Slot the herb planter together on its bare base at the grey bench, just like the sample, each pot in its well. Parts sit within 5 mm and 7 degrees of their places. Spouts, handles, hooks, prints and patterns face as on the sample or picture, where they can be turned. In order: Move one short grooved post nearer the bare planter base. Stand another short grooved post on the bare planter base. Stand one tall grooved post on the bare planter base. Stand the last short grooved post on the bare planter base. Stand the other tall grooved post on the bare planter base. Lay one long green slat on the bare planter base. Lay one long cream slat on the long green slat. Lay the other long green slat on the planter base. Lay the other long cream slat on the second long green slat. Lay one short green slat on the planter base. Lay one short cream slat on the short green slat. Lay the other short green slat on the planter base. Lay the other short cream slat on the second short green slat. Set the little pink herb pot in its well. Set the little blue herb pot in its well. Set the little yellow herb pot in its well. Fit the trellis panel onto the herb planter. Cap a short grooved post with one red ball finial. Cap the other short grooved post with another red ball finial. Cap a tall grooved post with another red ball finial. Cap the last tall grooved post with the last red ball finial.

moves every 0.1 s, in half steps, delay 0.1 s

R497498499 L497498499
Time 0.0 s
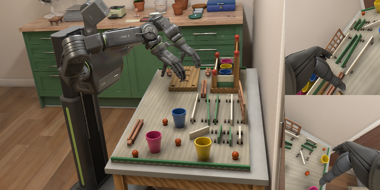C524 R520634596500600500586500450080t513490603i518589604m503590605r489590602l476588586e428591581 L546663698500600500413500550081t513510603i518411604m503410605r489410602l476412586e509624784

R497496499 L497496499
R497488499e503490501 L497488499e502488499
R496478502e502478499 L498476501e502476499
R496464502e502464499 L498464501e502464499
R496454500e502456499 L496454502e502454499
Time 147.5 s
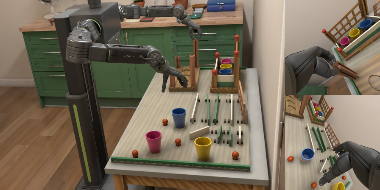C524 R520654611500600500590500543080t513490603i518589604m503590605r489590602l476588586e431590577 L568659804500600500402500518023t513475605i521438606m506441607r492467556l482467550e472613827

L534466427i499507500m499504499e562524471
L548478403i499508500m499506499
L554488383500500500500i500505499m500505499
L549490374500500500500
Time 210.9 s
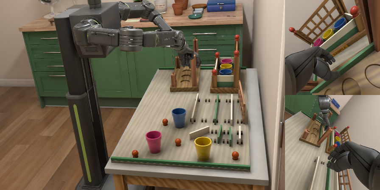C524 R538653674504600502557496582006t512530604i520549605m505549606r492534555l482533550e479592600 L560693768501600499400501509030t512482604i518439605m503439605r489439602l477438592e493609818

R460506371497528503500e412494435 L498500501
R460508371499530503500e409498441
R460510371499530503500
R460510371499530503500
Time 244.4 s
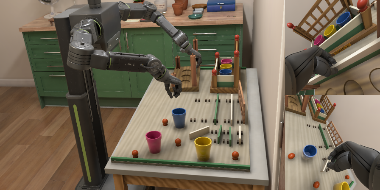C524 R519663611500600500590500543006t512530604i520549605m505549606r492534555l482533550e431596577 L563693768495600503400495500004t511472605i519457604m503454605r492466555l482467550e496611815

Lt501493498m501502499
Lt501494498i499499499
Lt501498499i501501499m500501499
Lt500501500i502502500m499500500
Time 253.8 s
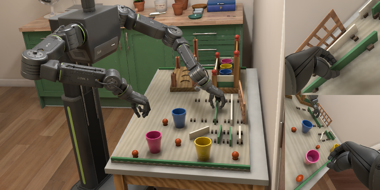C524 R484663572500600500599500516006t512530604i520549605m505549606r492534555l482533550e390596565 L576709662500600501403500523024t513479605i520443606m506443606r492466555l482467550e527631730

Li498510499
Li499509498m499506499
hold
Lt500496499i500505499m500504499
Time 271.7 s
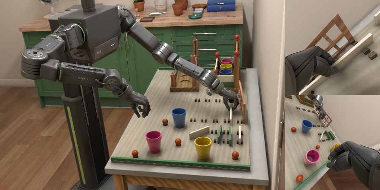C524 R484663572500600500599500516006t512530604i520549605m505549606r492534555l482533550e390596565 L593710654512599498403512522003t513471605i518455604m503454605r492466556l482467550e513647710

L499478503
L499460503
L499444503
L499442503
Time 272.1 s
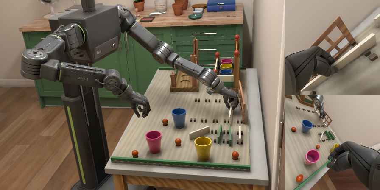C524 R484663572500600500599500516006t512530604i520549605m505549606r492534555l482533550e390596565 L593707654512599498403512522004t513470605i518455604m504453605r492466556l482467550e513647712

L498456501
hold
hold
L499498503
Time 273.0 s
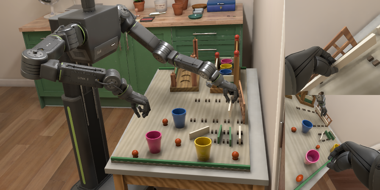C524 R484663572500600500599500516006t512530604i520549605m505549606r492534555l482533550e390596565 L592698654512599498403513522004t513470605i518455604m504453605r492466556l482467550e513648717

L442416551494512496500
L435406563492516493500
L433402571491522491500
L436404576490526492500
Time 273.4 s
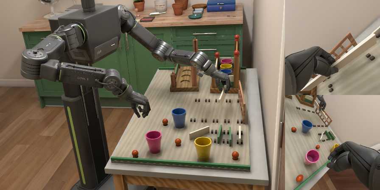C524 R483663572500600500599500516006t512530604i520549605m505549606r492534555l482533550e390596565 L582683663516598493406517529004t513470605i518455604m504453605r492466556l482467550e511652739

L439408581490528492500e487468634
L444412588488530492500
L447414595488530492500
L450418601488528492500
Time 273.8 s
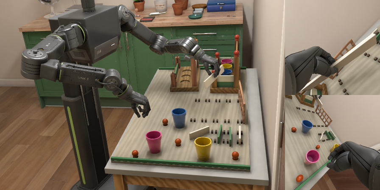C524 R484663572500600500599500516006t512530604i520549605m505549606r492534555l482533550e390596565 L573669675519597484412524541004t513470605i518455604m504453605r492466556l482467550e509648757

L453424603490524493500
L459434601492518497500
L465444596495514498500
L467452590e448398588
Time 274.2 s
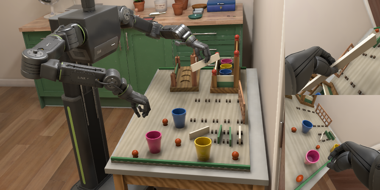C524 R484663573500600500599500516006t512530604i520549605m505549606r492534555l482533550e390596565 L565655693521595475420531552004t513470605i518455604m504453605r492466556l482467550e503631783

L469456594e426456563
L469462605503498503500e405512546
L470468622506492504500e394536534
L470478631510486507500e395540525
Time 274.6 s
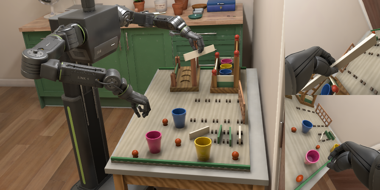C524 R484663572500600500599500516006t512530604i520549605m505549606r492534555l482533550e390596564 L560648709520594473422532554004t513470605i518455604m504453605r492466556l482467550e491620796

L469490633513478509500e400534518
L468504631516472510500e408526510
L464518627517468514500
L462532623518464516500
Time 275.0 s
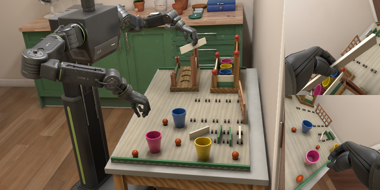C524 R484663573500600500599500516006t512530604i520549605m505549606r492534555l482533550e390596564 L554646735518597483414523545004t513470605i518455604m504453605r492466556l482467550e468628800

L459548616518464516500
L454560610518464516500
L448574597517466517500e421538477
L442584584514468516500
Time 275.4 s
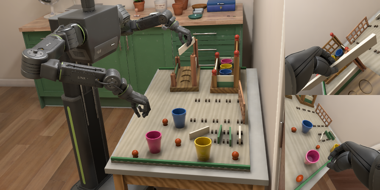C524 R484663572500600500599500516006t512530604i520549605m505549606r492534555l482533550e391596564 L546655755510599496404511528004t513470605i518455604m504453605r492466556l482467550e454632798

L438594571511474515500
L436592556510480511500e418534461
L443578539506486508500e431540455
L456558525e449532462
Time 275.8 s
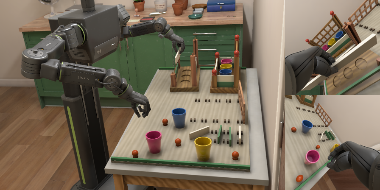C524 R484663572500600500599500516006t512530604i520549605m505549606r492534555l482533550e391596564 L536671768502600504401502513004t513470605i518455604m504453605r492466556l482467550e440639791

L475532512502496504500e473516480
hold
hold
hold
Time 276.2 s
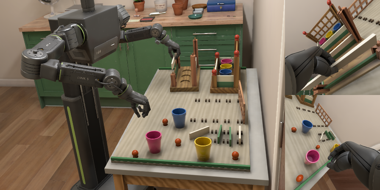C524 R483663572500600500599500516006t512530604i520549605m505549606r492534555l482533550e391596564 L531676770501600505401500511004t513470605i518455604m504453605r492466556l482467550e436641789

hold
L498510501
L500520500502498499500
L500528500
L500528500501498497500
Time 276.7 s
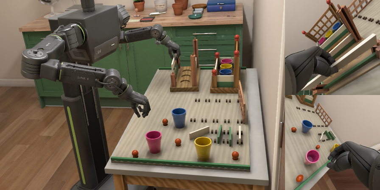C524 R484663572500600500599500516006t512530604i520549605m505549606r492534555l482533550e391596564 L531678770500600505401500510004t513470605i518455604m504453605r492466556l482467550e436641788

L498522501
L498514501
L498510501
L498508501
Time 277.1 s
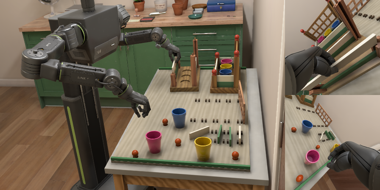C524 R484663572500600500599500516006t512530604i520549605m505549606r492534555l482533550e391596564 L532683770501600505400501509004t513470605i518455604m504453605r492466556l482467550e435643786

L498506501
hold
L498504501
L498504501497500499500
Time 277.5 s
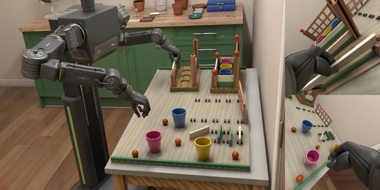C524 R484663572500600500599500516006t512530604i520549605m505549606r492534555l482533550e391596564 L532684770501600505400501509004t513470605i518455604m504453605r492466556l482467550e435644786

L498506501
L498506501
L501506502498500501500
L501504502
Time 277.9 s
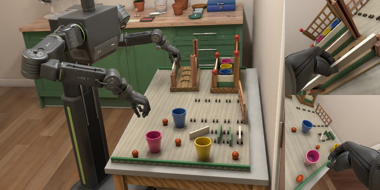C524 R484663572500600500599500516006t512530604i520549605m505549606r492534555l482533550e391596564 L531685770502600504400501509004t513470605i518455604m504453605r492466556l482467550e435644786

L501506502
L499508503
hold
hold
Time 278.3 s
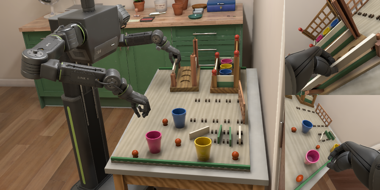C524 R484663572500600500599500516006t512530604i520549605m505549606r492534555l482533550e391596564 L532686770501600504400501509004t513470605i518455604m504453605r492466556l482467550e435644786

L498500501
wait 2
L497518499
L497534499498500501500
L500540500
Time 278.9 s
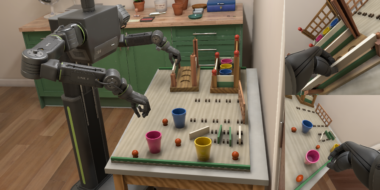C524 R484663572500600500599500516006t512530604i520549605m505549606r492534555l482533550e391596564 L531688770501600504400501509004t513470605i518455604m504453605r492466556l482467550e435645785

L500534500
L498522501
hold
hold
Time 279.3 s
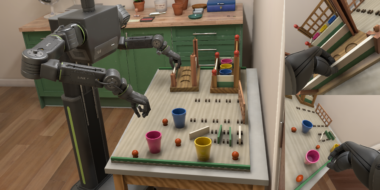C524 R484663572500600500599500516006t512530604i520549605m505549606r492534555l482533550e391596564 L532694770501600503400500509003t513470605i518455604m504453605r492466556l482467550e435646784

hold
Lt500499500i498503500m499503500
Li499503500m499502500
Lt500499500i500501500m500501500
Lt500499499i501500499m501500499
Lt500500499i501499499m501499499
Lt500501499i500498499m500498499
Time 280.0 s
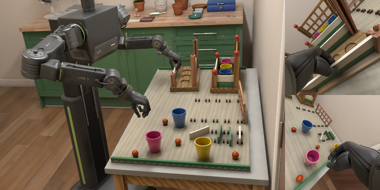C524 R484663572500600500599500516006t512530604i520549605m505549606r492534555l482533550e391596564 L532694770501600503400500509006t512472605i518453605m504452606r492466556l482467550e435646784

Lt500502500i500498500m500497500
Lt500504500i500495500m500495500
Lm501496500
Li501496500
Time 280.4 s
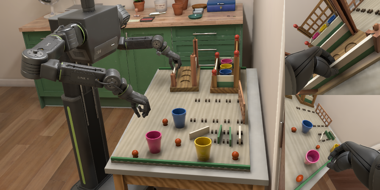C524 R484663572500600500599500516006t512530604i520549605m505549606r492534555l482533550e391596564 L531694770501600503400500509013t512474605i518450605m504448605r492466556l482467550e435646784

Lm501499500
Li501499501
Lt500499500
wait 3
L500480500
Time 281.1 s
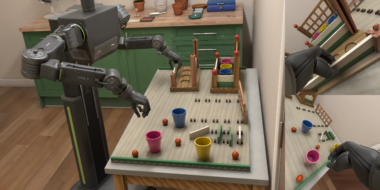C524 R484663572500600500599500516006t512530604i520549605m505549606r492534555l482533550e391596564 L531694770501600503400500509016t512475605i520447606m505446605r492466556l482467550e435646784

L500458500
L498430501
L499414503
L499416503
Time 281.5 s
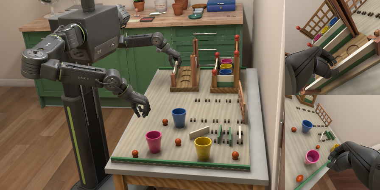C524 R484663572500600500599500516006t512530604i520549605m505549606r492534555l482533550e391596564 L532688769501600503400500509016t512475605i520447606m505446605r492466556l482467550e435645785

L498434501
L498462501
hold
hold
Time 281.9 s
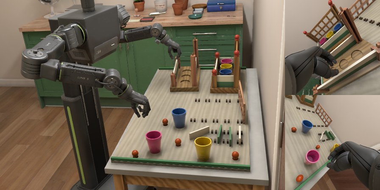C524 R484663572500600500599500516006t512530604i520549605m505549606r492534555l482533550e391596564 L531675770501600503400500509016t512475605i520447606m505446605r492466556l482467550e436641789

hold
hold
B500500504
B500500512
B500500522
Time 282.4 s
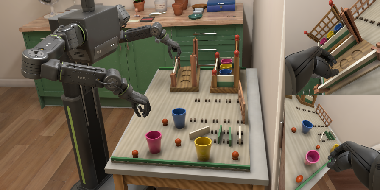C524 R484663573500600500599500517006t512530604i520549605m505549606r492534555l482533550e391596564 L531675771501600503400500509016t512475605i520447606m505446605r492466556l482467550e436641789

B500500531
B500500540
B500501548
B500501555
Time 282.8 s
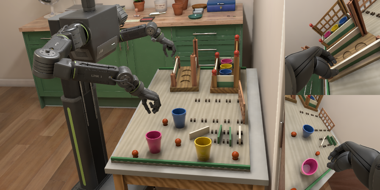C524 R496663580500600500596500527006t512530604i520549605m505549606r492534555l482533550e402596563 L523675782500600503400500499016t512475605i520447606m505446605r492466556l482467550e428641790

B499501561
B499500567
L498498501 B500500572
B500500577
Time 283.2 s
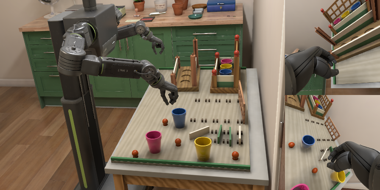C524 R516663598500600500590500544006t512530604i520549605m505549606r492534555l482533550e426596563 L504675800500600503402500480016t512475605i520447606m505446605r492466556l482467550e410641791

B500501580
B500501582
B500501583
B499501583
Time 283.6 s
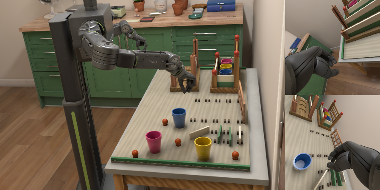C524 R537663624500600500577500564006t512530604i520549605m505549606r492534555l482533550e457596569 L477675818499600503410500457016t512475605i520447606m505446605r492466556l482467550e388641787

B499501582
B500500581
B500500578
B500500574
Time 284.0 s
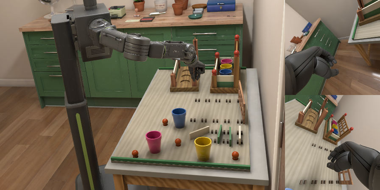C524 R551663660500600500556500583006t512530604i520549605m505549606r492534555l482533550e492596587 L441675830499600502425500434016t512475605i520447606m505446605r492466556l482467550e361641775

B500501568
B500501563
B499501556
B499500549
